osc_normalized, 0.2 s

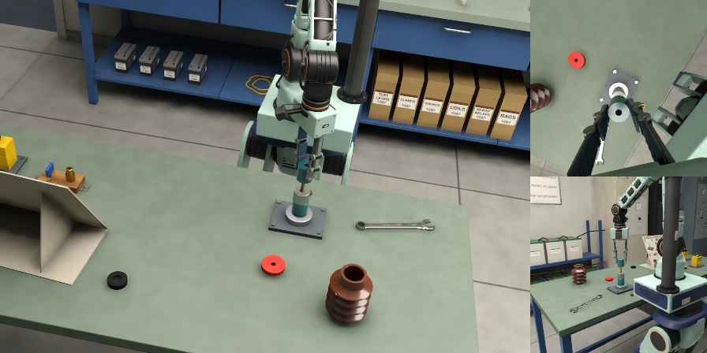R 333 77 186, 0 0 -100, -71 -71 0, 39. Base. Camera 1607 215 1205, -76 -14 -64, -24 97 8

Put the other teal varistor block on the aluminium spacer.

[0.001, 0.000, -0.130, 0.000, 0.000, 0.000, 0.61, 0.000, 0.000, 0.000]
